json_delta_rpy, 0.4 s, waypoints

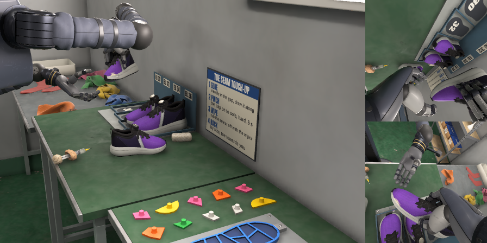R 555 -64 1129, 9 -33 -94, -24 91 -34, 30, tips 14 22 124, 21 69 125, 4 66 125, -13 65 121, -28 81 109. L 443 -26 1085, 49 -81 33, -9 33 94, 72, tips 15 -3 124, 21 -90 125, 4 -91 125, -13 -90 122, -27 -89 109. Base. Camera -666 -1238 1504, 77 54 -34, 58 -82 0

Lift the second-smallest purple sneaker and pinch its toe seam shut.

{"right": {"position": {"x": -1.0, "y": -0.2, "z": 0.4}, "rotation": {"roll": 0.1, "pitch": -0.3, "yaw": -0.4}, "grip": 0.17, "thumb": {"thumb_x": 0.9, "thumb_y": 27.9, "thumb_z": -8.9}, "index": {"index_x": -0.6, "index_y": -15.0, "index_z": -4.2}, "middle": {"middle_x": 0.4, "middle_y": -10.4, "middle_z": -3.6}, "ring": {"ring_x": 0.3, "ring_y": -2.6, "ring_z": -0.8}, "little": {"little_x": 0.1, "little_y": -0.2, "little_z": 0.0}}, "left": {"position": {"x": 11.5, "y": -16.4, "z": 5.0}, "rotation": {"roll": -0.2, "pitch": 0.0, "yaw": 0.3}, "grip": 0.76, "thumb": {"thumb_x": -0.4, "thumb_y": 1.5, "thumb_z": -0.5}, "index": {"index_x": -0.2, "index_y": -1.5, "index_z": 0.4}, "middle": {"middle_x": 0.1, "middle_y": 0.5, "middle_z": -0.5}, "ring": {"ring_x": -0.1, "ring_y": -0.2, "ring_z": 0.0}, "little": {"little_x": -0.9, "little_y": -3.5, "little_z": -1.6}}, "base": {"forward": 0.4, "left": 0.0, "turn_left": 0.1}}
